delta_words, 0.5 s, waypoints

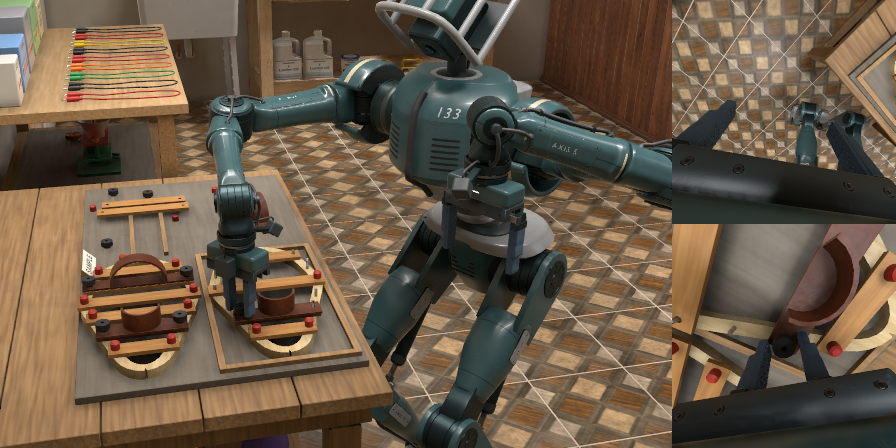R -172 792 1404, 1 100 0, 82 -1 -57, 33. L 222 581 1200, 0 100 0, -69 0 72, 110. Base. Camera 855, 0 41 91, 100 0 0

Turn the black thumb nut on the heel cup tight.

R right 0 tipnear 1 ccw 31 close 33 L right 0 B500500500
